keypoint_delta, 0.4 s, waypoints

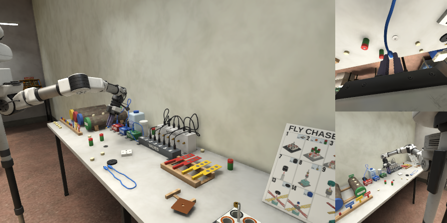R -393 369 1343, -35 89 -28, 61 0 -79, 13. Base. Camera 504, -1 22 98, 100 4 0

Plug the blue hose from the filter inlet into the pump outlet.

R442466569602525563587525582
